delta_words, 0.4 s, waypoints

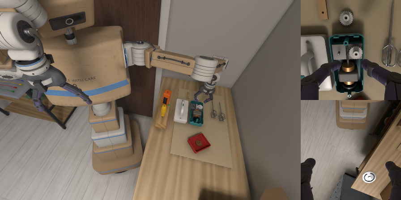R -269 367 266, 0 100 0, 98 0 21, 126, tips 0 -74 146, 0 74 147. L 367 724 573, 0 100 0, 97 0 -23, 35, tips 0 26 146, 0 -26 147. Base. Camera 838, 2 78 62, 100 -3 0

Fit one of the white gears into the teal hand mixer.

R right 0 tipaway 0 L right 14 down 22 away 82 tipaway 0 open 1i500500500 B500500500
